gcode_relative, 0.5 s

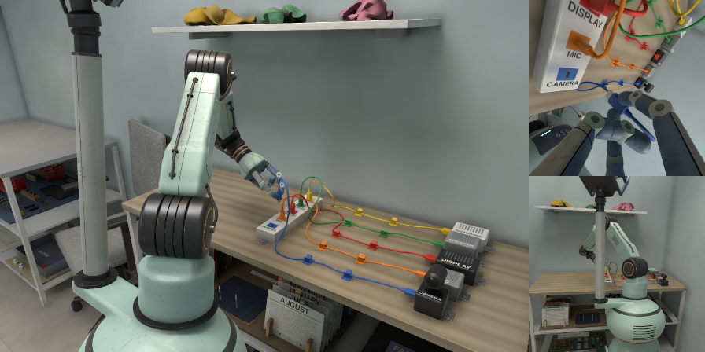R 419 98 140, -2 -80 -60, -2 -60 80, 22, tips 0 29 103, 14 3 147, -14 3 147. Base. Camera -431 -518 622, 73 57 -37, 60 -80 -3

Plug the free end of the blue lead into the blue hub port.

G91 G1 X-17.7 Y11.6 Z-52.3 A-0.2 B0.2 C-0.1 S7.3
